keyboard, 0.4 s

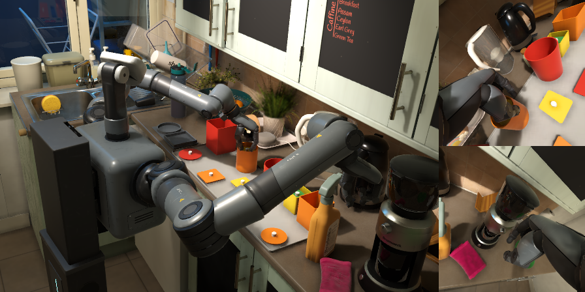R 352 611 938, 0 100 0, 100 0 4, 8, tips 17 29 123, 25 63 125, 6 44 75, -13 41 66. L 131 790 1561, 0 100 0, -100 0 -8, 8, tips 16 -29 123, 25 -63 125, 6 -44 74, -13 -41 66. Base. Camera 1826, 2 45 89, 100 -4 0

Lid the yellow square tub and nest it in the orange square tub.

R> x1 L> a6 f33 s44
